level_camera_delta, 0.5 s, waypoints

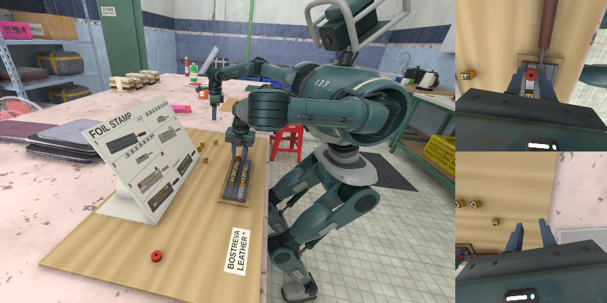R -50 361 1034, 0 100 0, -7 0 100, 32. L 72 426 740, 3 99 12, 95 1 -30, 31. Base. Camera 480, 3 48 88, 100 -6 0

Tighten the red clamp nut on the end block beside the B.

L500501500486437500500 B500500500
